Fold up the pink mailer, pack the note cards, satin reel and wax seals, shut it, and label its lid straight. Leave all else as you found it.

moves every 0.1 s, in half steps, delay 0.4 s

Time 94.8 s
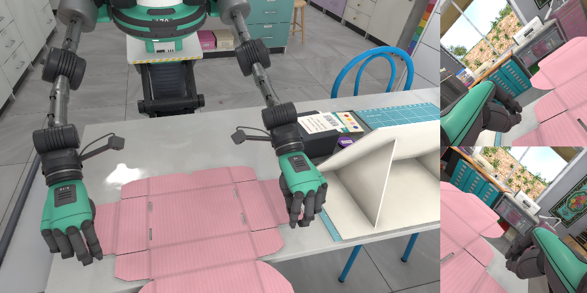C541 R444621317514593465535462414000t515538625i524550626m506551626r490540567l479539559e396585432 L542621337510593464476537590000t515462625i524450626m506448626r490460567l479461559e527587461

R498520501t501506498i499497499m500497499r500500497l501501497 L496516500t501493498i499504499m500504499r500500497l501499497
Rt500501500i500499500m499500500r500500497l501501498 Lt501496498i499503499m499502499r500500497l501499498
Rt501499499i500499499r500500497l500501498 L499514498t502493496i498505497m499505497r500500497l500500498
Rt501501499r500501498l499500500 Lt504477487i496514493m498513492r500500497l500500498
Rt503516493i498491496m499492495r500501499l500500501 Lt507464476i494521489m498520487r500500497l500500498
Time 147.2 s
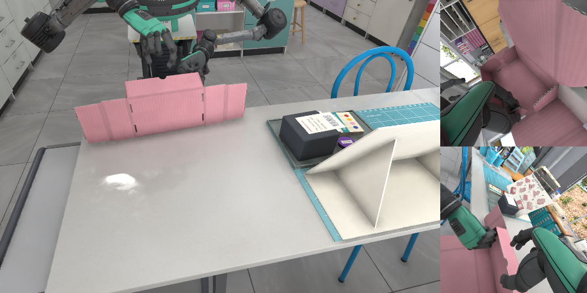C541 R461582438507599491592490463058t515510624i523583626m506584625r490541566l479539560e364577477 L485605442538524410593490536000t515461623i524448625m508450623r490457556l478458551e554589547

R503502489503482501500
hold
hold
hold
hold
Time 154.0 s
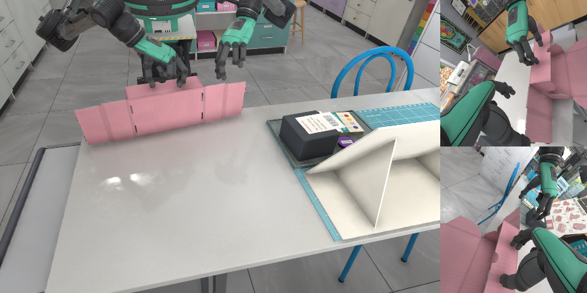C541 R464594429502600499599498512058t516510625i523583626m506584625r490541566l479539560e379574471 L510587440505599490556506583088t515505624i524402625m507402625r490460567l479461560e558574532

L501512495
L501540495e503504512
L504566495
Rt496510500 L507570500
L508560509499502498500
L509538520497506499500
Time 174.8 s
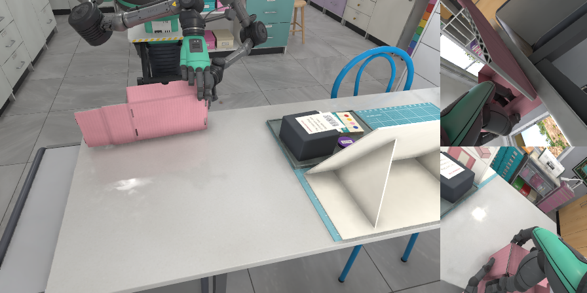C541 R489599430497599510514510402067t515506625i524586626m506588626r490540566l478539559e406568470 L490615434531503405595499531003t515461622i524444623m502443623r490456556l478459551e539604561

Ri498478497m499476494r500500497l501500497
Rt503549485i498476496m499474493r500500497l501500498
Rt503548486l501500498
Rr500500497l500500498 Lt507464479m503515492
hold
Rr500501497l500500498
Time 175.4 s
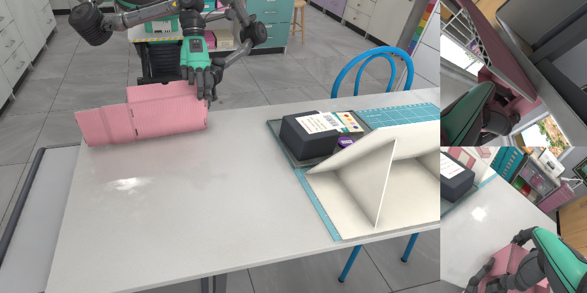C541 R489599431497599510514511402062t516509625i523585626m506587625r490540562l479539556e406568470 L490615434531503405595500531003t515461622i524444623m502443624r490456556l478459551e539605561

Lm496516491
hold
Rr500501498l500501499
hold
R500500500
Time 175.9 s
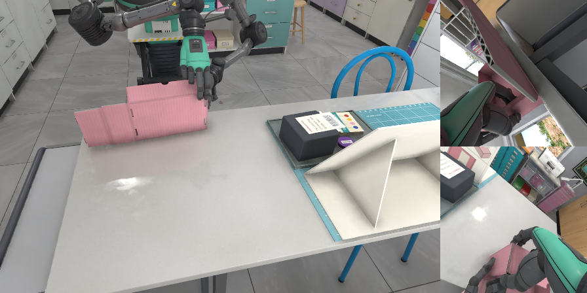C541 R489599431497599510514511402062t515509625i524584626m506587625r490541558l479539553e406568470 L490615434531503405595500531003t516461623i525444623m509443624r490456556l478459551e539605561

Rr500502499l500501499
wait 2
L500502500t507470484i496514493m502511494
L499502503503500501500t506477489i497511495m503508496r500500499l500499499
L497500506505500501500t505483493i498508497m502505498
L495500512508500502500t504487495i499507497m501504498
L495500515513500506500t503490497i499506498
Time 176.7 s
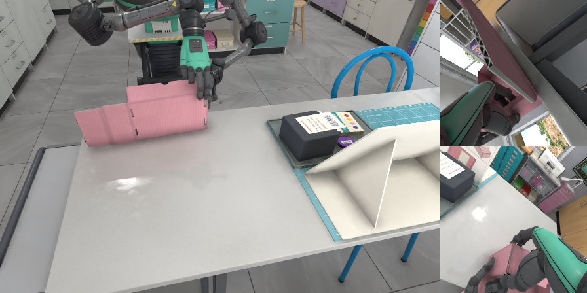C541 R489599431497599510514511402062t515509625i524584626m506587625r490543556l478541551e406568470 L490615434531503405595500531003t514461622i524444623m503443624r490456556l478459551e539605561

R499500498500500500500 L495498515518500508500t503491497i499505498m500504498
L494496510523500507500t503493497m500504498l501500501
Ri498478497m500476495l500501500 L497496506526500508500t502491497i499506498m500505498r500500501
L499498505517500506500t501492498m500505499
hold
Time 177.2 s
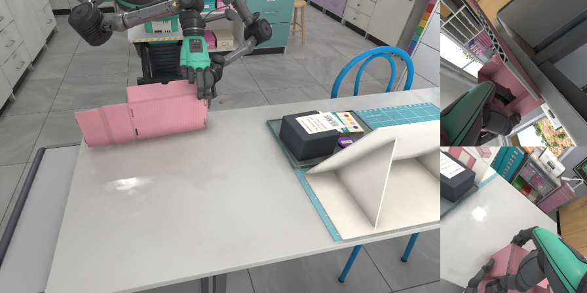C541 R489599431497599511514511402061t514508625i524583625m506586625r490543556l478541551e406568470 L490615435531509405595500531005t515462623i523442624m506442624r490456555l478458550e544601558

R501500497 Lt501493498
Rt504548487i499479497 Li500505499
hold
R498500501 L501502497t501493498
R497500506 L503502489
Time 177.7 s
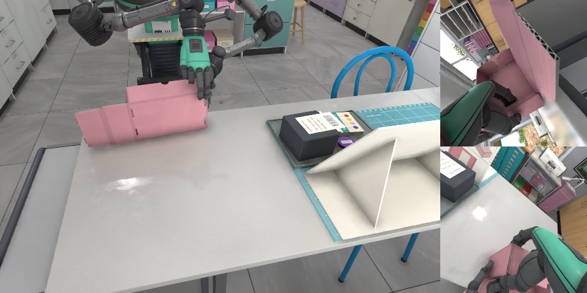C541 R489599431497599511514511402061t514508625i523583625m507586625r490543556l478542551e406568470 L490615436531525408595500532006t516463623i523442624m506442625r490456556l478458551e552592552

R495498512e491498496 L505504485
R495498519t503545487m499476494 L506504483
R494498525t503542488i497476497 L509504483
R496498528t501539489i497473497m499472494 L510502482
R496498525t500528491i498472496 Lt501490497i500502499m500501499
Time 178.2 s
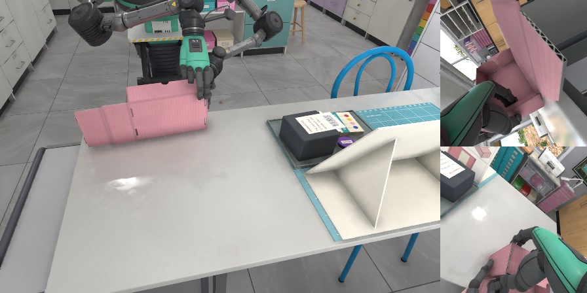C541 R488599431497599510514510402061t515510625i524585625m507587626r490543556l478542551e406568470 L489615435530525408595500531006t516463624i523443624m506443625r490456556l478458551e552592551

R500498523i499470496
R501498521t496529491i499468496m500473494 Li500499500
Rt495530490i499468495m500473493
Rt499533489i499471497m500474494 Lt501488496
hold
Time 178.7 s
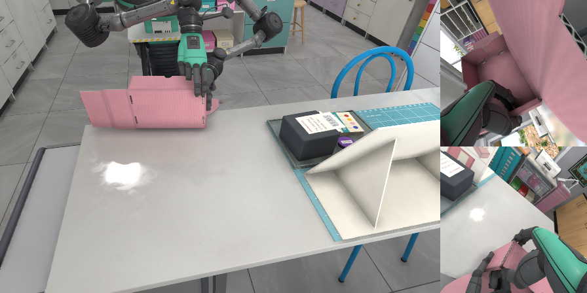C541 R487598435497600507513508401050t521523623i523589625m506588625r490543556l478542551e403569470 L490616434531524408595499532007t515467624i523445623m506444624r490456554l478458551e551593550

R502500511t499525492i499477498m500480496 Lt501484495i499503500m499504499r499501502
R505500501t498508498i500491500m500492499 L504500495497502499500t503471487i498510496m499511495r499501503l500501501
R508502490t499498500i500499500m500499500 L501500502492502498500t506458476i497517492m499517490
R510502482t499497500i501500500m501500500 L500500507490500499500t506458475i497518491m499518489
R508502479t499498500i500502500m500501500 L498498508490500499500t506458475r500500501l501500499
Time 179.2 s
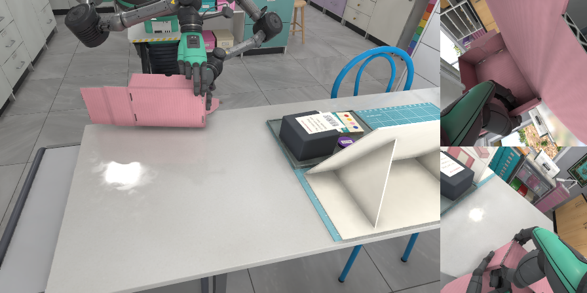C541 R487598435497600507512507401050t522525623i523591625m505589625r490543556l478542551e403569470 L490616434531524408595499532007t515466624i523444624m506443624r490457554l478458551e551593550

R504500484t500498500i500503500m500503500 L498498508
R504500491t500494500i500506500m500506500r500499501l500499501 Lt505459476i498519490m500517490
Rt498480501i500510500m501511500r500499502l500500503 Lt505460477i498520490r500500499
Rt496476500i500506501r500498506l500499504 L497498502t503469485i499516493m500513493
Rt495477499i500503500m501504500r500499504l501498506 Lt500489496i498505498m500504498r500500501
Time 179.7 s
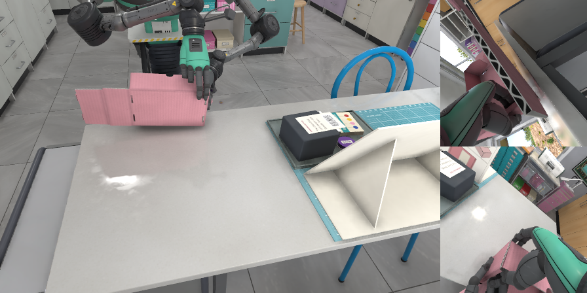C541 R488599431497599510514511402056t520519623i523592625m505589625r490543556l478542551e405568470 L490616435531518407595499531004t516463623i521444624m505445623r489457556l478459551e549596554

Rt497489499i501498500m500499500r500499507 Lt499500500i498499500m499500500r500500501
Rt499502500i501497500m500496500r500499505l501500502 Lt500500499i498498500m499499499
Rt500507501i500497500m500496500l500500502 Lt500501499i499497500m499498499
Ri500496500 Li499497500
Lt500505500i500493501m500494501r500501501l500501501
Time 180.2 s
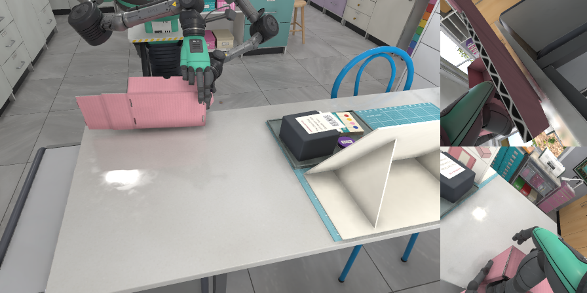C541 R489599431497599510514511402093t515492623i523601626m506600625r490541561l478540556e406567470 L490616435531517406595500531005t516464624i522444624m506444624r490457556l478459551e548596555

Rl501499501 Lt500510500i501489501m501488501r500501502l500501503
Rt500501500 Lt500510501i502492501m501489502r500501503l501502506
Lt500505501m501494501r500503504
Lr500502506
Li501499500l500500502
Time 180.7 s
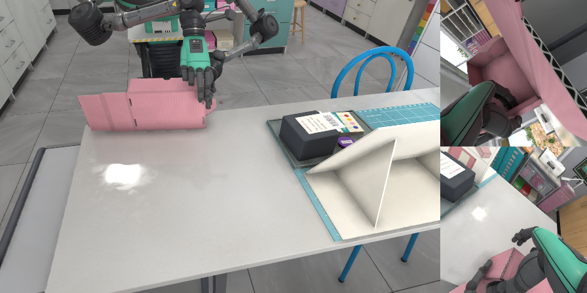C541 R489599431497599510514511402083t515498624i524595625m506596625r490540566l478539559e406567470 L490616435531517406595500531020t515471623i521436625m505437624r490457557l478460552e548597555

Lr500500504l500500502
hold
Lr500500502l501500502
hold
hold
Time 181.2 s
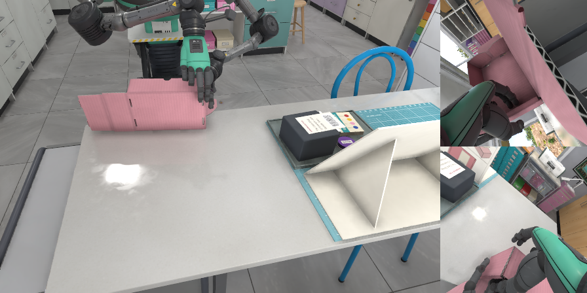C541 R489599431497599510514511402082t515498624i524595625m506596625r490540566l479539560e406567470 L490616435531517406595500531030t515476624i524431625m506431625r490460565l478461558e548597555

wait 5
L499496503
R498498501 L499494505
L499496505
hold
hold
R500472500 L500498504497514499500
R500448500 L502498508497528499500t500497500i500502500m500502500
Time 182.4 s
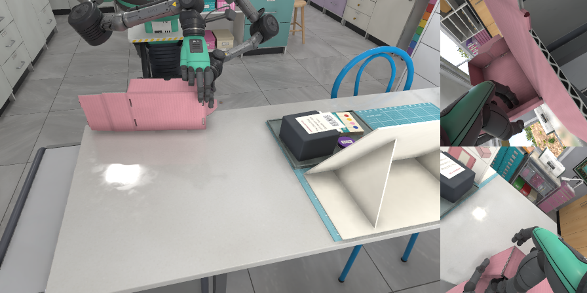C541 R489599431497599510514511402082t515498624i524595625m506596625r490540566l479539560e406567470 L490615436531517406595500531030t515476624i524431625m506431625r490460566l479461560e549596555

R501446502 L505498509498530501500t500495500i500504500m500504500
R499462503 L506500506500526500500t500495500i500504500m500504500
R500480500e499480494 L502500503500518500500t500495500i500504500m500504500
R499492498e496480493 L501500502500510500500t499496500i500504500m500504500
Lt499496500i500504500m500504500
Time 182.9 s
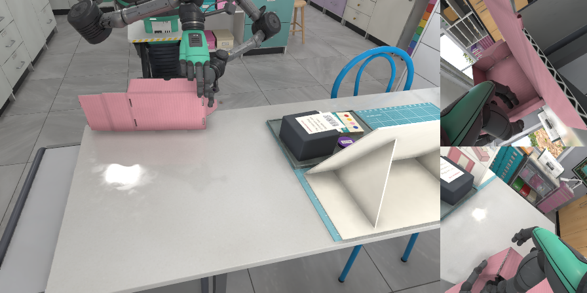C541 R489593430497599510514511402082t515498624i524595625m506596625r490540566l479539560e406565470 L489615437522516404598499522029t515475624i524431625m506431625r490460566l479461560e551593556

Lt500495500i500504500m500504500
Lt500495500i500504500m500504500
Lt500495500i500504500m500504500
Lt500495500i500505500m500505500
L497498499t500499500i500505500m500505500
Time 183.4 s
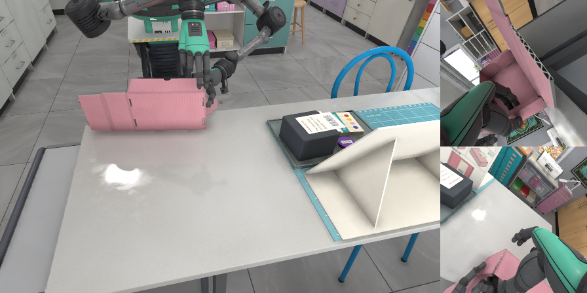C541 R488588430497599510514511402082t515498624i524595625m506596625r490540566l479539560e406561468 L489615438508516402600500508016t515468625i524438625m506437625r490460566l479461560e555589556

L495498499500496500500t501490496i499504498m500503498l500500499
L492498498500492500500t503472488i497511495m499510494r500500497l500500498
L488500495500488500500t506457476i496518491m499517489l500500497
L485500495500484500500t505465482i497516493m499515492r500500498l501500498
L483500494500484500500t502489496i499505498m501506498r500500501l500500501
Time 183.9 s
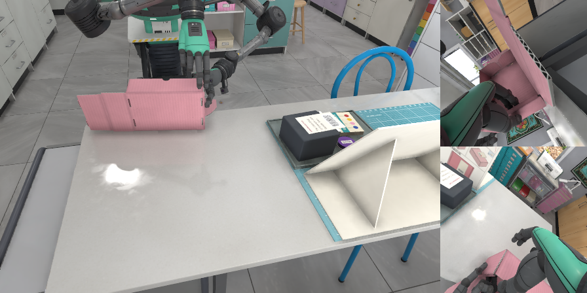C541 R488588430497599510514511402082t515498624i524595625m506596625r490540566l479539560e406561468 L489615438508516402600500508008t515465625i524443626m506443626r490460566l479461560e555589556

L485498495500486500500t501502500i499499500m503499500r500500502
L491498496500490500500t500503500i500498500m501498500r500500502
Lt500503500i500498500m500498500
Lt500503500i500497500m500497500
Lt500506500i500495500m500495500
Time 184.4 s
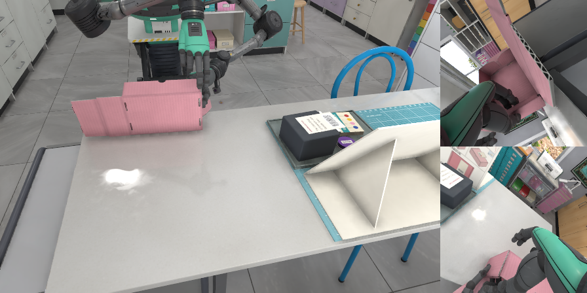C541 R488588430497599510514511402082t515498624i524595625m506596625r490540566l479539560e406561468 L486615436520516403598500520005t515463624i524443625m506443625r490460564l479461558e550594554

Lt500510500i500490500m500490500
Lt500508500l500500501
hold
hold
Ll501500500
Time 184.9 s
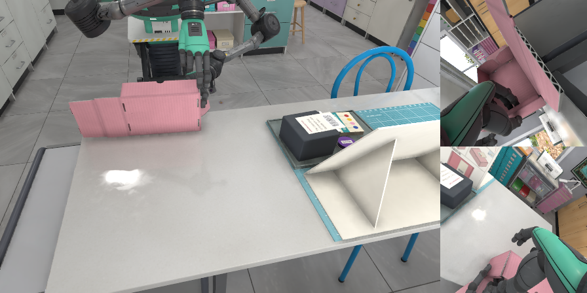C541 R488588430497599510514511402082t515498624i524595625m506596625r490540566l479539560e406561468 L486615436523516404597500523014t515468624i524439625m506439625r490460566l478461559e549595554

hold
hold
R494472501e491472493 L492490526
R484448500t500498500i500502500m500502500e480446486 L487478552503500501500t500503500i500497500m500497500
R461450497t500497500i500503500m500503500e457444482 L486462562515502505500t500509500i500491500m500491500
R439474495e437466484 L489456556528502509500t500513500i500486500m500487500
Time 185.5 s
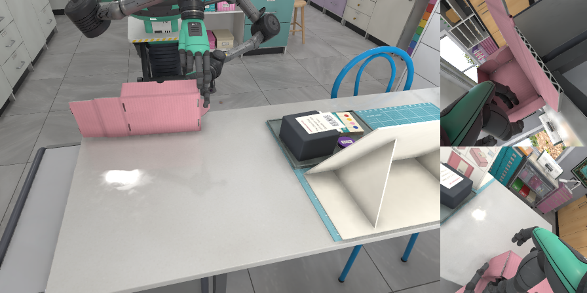C541 R488588430497599510514511402082t515498624i524595625m506596625r490540566l479539560e406561468 L486615436523516404597500523030t515476624i524431625m506431625r490460566l479461560e549595554

R427494490 L489448537543502514500t500511500
R421506489 L490444522552504518500
R420512491501498502500 L489444513557502517500
R424510489500496500500 L486442504560500518500
R427510490500494500500 L480440493561500517500
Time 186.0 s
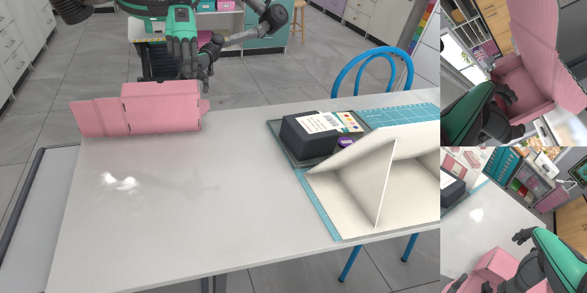C541 R477580429497599510514510402088t515495624i524598625m506598625r490540566l479539560e394552465 L483606449520535408597502522054t515487624i524418625m506419625r490460566l479461560e560582553

R419512485498486501500 L475440482564500518500
R408512478494472501500 L466438467568498520500
R399514474493458500500 L456442449568496520500
R396512469490444499500 L446454432560498518500
R395512467488436500500 L444470421549498515500
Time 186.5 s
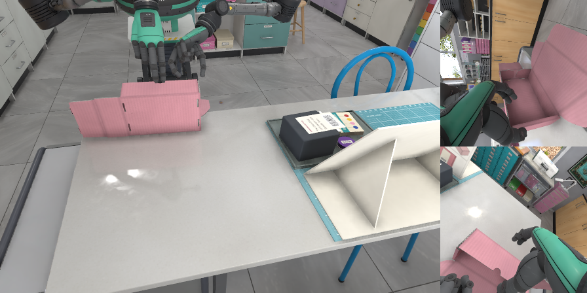C541 R457583427497600509520510402088t515495624i524598625m506598625r490540566l479539560e374556467 L478593450511579440597504524058t515490624i524417625m506417625r490460566l479461560e562568535

R396512466487432498500 L446482416540498513500
R397512468487432498500 L451490422531498509500
R397512468487432498500 L461494435523498507500
R416508473489444497500 L476496456515498505500
R456502484495470499500 L491498480
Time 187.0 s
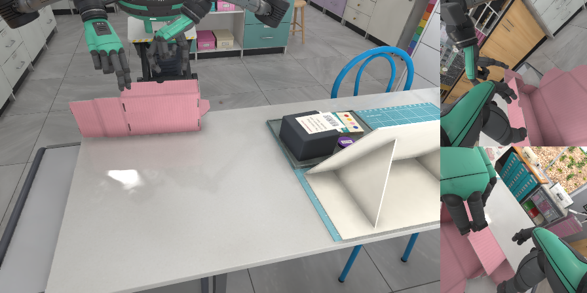C541 R432586419495600498560502420088t515495624i524598625m506598625r490540566l479539560e350559477 L466584436500598483596505528058t515490624i524417625m506417625r490460566l479461560e546565510

L500500496500498500500
hold
hold
hold
L500518504
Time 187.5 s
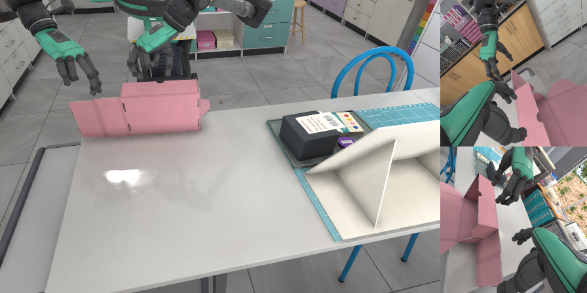C541 R412588413500599488588494453088t515495624i524598625m506598625r490540566l479539560e336558489 L458583425495600499595505530058t515490624i524417625m506417625r490460566l479461560e529561496

R500500500 L503536510
L503542510
L503538505e508512509
L500534500
L501528497
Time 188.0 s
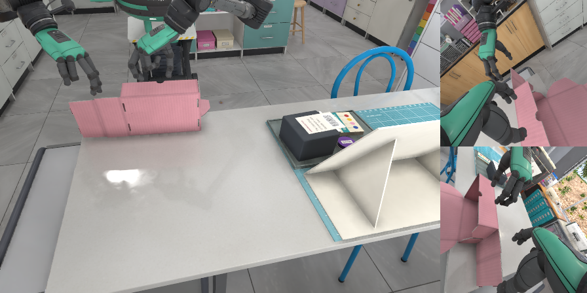C541 R413588413499599488588495453088t515495624i524598625m506598625r490540566l479539560e336558488 L459586426495600499595505530058t515490624i524417625m506417625r490460566l479461560e530562497

L500528493
L503532489
Lt494497500
Lt493496500
L505530492t491495500
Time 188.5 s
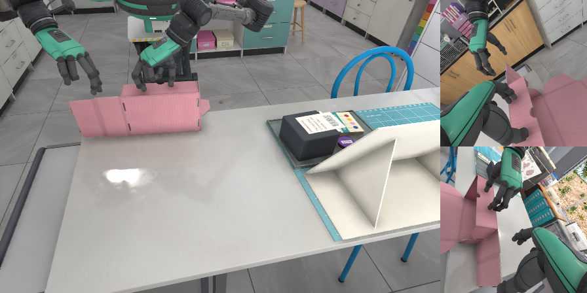C541 R413587413499599488588495452088t515495624i524598625m506598625r490540566l479539560e336558488 L459593426495600498595505530060t519492624i524417625m506417625r490460566l479461560e530565498

hold
R500506496 Lt489494500
R501534497
R501562497 Lt488494500
R498570501499500498500 Lt488493500
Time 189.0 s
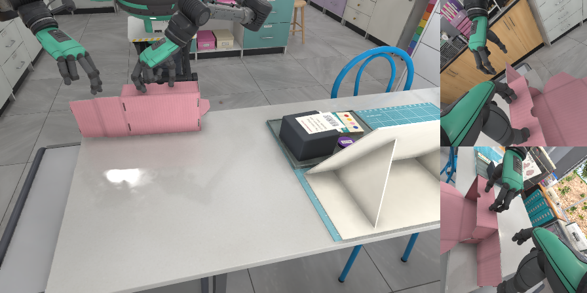C541 R413588413499599488588495453088t515495624i524598625m506598625r490540566l479539560e336558488 L459593426497600499595503531061t520492624i524417625m506417625r490460566l479461560e529565498

R491560505499498498500 Lt487493500
R483540515497496499500
R479524524496492500500t500502500i500498500m500498500 Lt488493500
R478512534496490500500t500506501m500497500 Lt488492500
R484508540496490500500t500513501i501492501m500494500r500500498l500501498 Lt487492500
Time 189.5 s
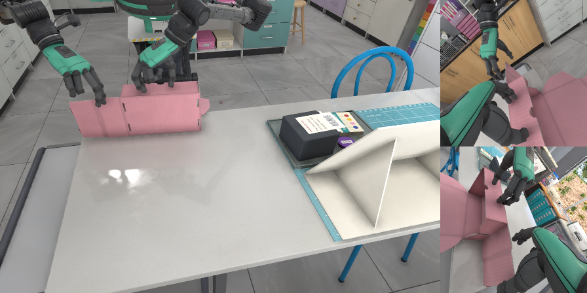C541 R412600415500599488588494453088t515495624i524598625m506598625r490540566l479539560e334561491 L459593426497600499595503531060t517491624i524417625m506417625r490460566l479461560e529565497

R493504544494488501500t501524501i500487502m500489500r500500497l500500497
R502504547494486501500t501524500i501485502m500488500l501500497 Lt489491499
R514504547494486501500t501522498i501484501m500487499r500500497l501500497 Lt489490499
R523504542492486502500t499486499i502502499m500503500r500500502l500500502 Lt492490499
R527502533492486502500i502508498 Lt493490499
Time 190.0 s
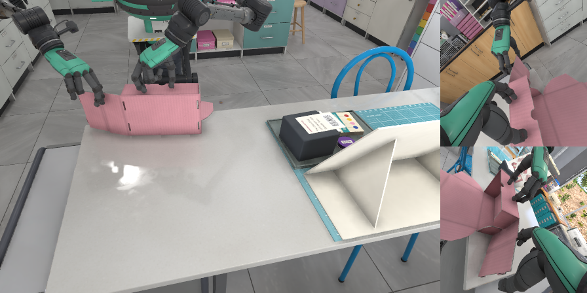C541 R407603423501598483591492459076t515504625i522597625m506594625r490540565l479539559e328559499 L459593426497600499595503531061t515492625i524417625m506417625r490460566l479461560e530565498

R525502527492488502500t499489500i502501499m500498501r499501503
R523502523492490502500t500496499i502501499m500499500r500500502l500500502 Lt494490498
R519504521492492502500i501500500m500499500r500500501l500500501 Lt495490498
R512504521492492502500t500497500i501504500m500503500
R509504523492492502500i500503500 Lt496490499
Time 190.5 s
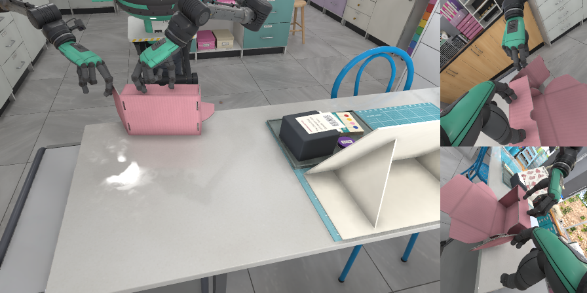C541 R412603435502597475595491471065t515507625i523587625m506588625r490540565l479539559e324556505 L459593426498600499595503531059t512491625i524417625m506417625r490460566l479461560e530565498

R509506523489492502500 Lt496489500
R515508521489492502500 Lt496489500
R520508518488492503500i500499500 Lt497489500
R523508515488492503500m501502500 Lt497489500
R526508508488492503500
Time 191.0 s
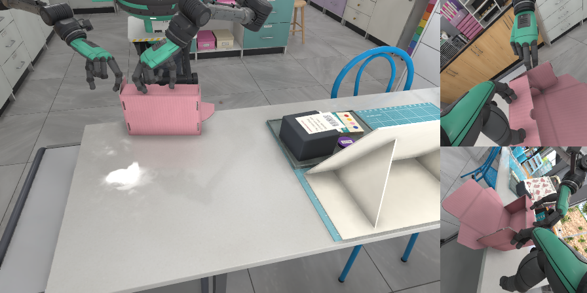C541 R416603442502594466597491479066t515506625i524588625m506586626r490540566l479539560e323554507 L459593426498600499595503531059t513491624i524417625m506417625r490460566l479461560e530565498

R527510503488492503500 Lt497489500
R530510499488492503500e509512483 Lt498489500
R529508494488492503500m501503499
R529508490485492502500 Lt498488500
R529510485485492502500m500506500 Lt499488500
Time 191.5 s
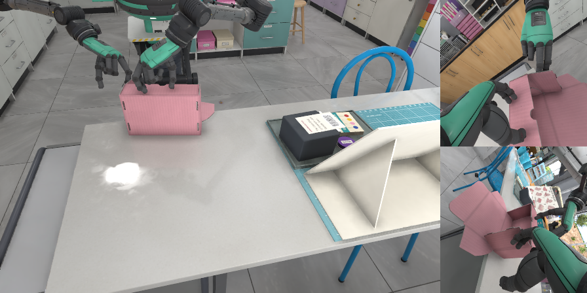C541 R422605445502590456599491487065t515506625i524587625m506586626r490540566l479539560e323556507 L459593426498600499595503531059t513491624i524417625m506417625r490460566l479461560e530565498

R527512482483490503500m500507500
R523512480480488502500m499506500 Lt499488500
R519514477478488502500m499505500
R514516476478488502500 Lt499488500
R509512483485492502500
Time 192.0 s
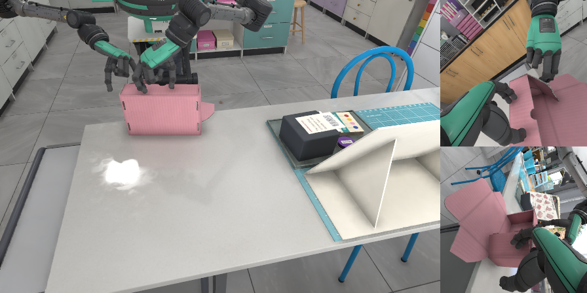C541 R428606444504584446600492495065t515506625i524587625m507586625r490540566l479539560e326559503 L459593426498600499595503531059t514490624i524417625m506417625r490460566l479461560e530565498

Rm499505501 Lt500488500
hold
R500502493m499504501
Rm499503501
R505506492498506501500t500501500i499498500m499500501
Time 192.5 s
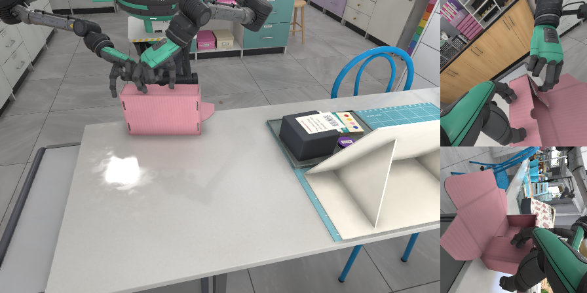C541 R432609440508574433600494506066t515506625i524587625m507588624r490540566l479539560e328564502 L460593426498600499595503530058t514490625i524417625m506417625r490460566l479461560e530565498

R514514492491514501500t501506500i499496500m500496500r500500499l500500499 Lt500489499
R516518488484516500500t501513499i499493500m500493499r500500497l501500497 Lt501489499
R512518481477510500500t500499500i500501500m500499500r500500501l501500500
R505518474472502503500t500497500i501501500m499499501r500500501l500500501
R502520471468498505500m499501501
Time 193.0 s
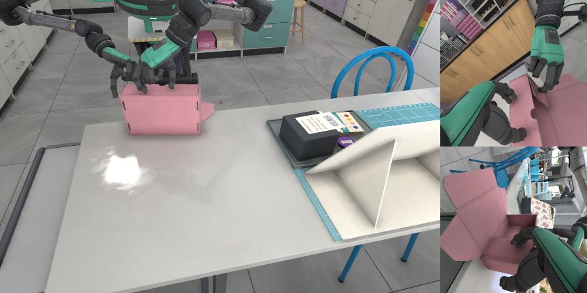C541 R433610440505572430600495502064t515508625i523586625m506588625r490540566l479539560e329566501 L460593425498600499595503530058t514490625i524417625m506417625r490460566l479461560e530565498

R500520472467498503500t500499500m499499501 Lt501489500
R500520472466500502500t500511499i499494500m500495500r500500499l500500499
R497520472464502503500t501524497i499488500m500489499r500500497l501500497
R495520475464504503500t502531494i499485499m500485497
R494520478466504502500t501516497i499492499m500491498r500500497l501501497
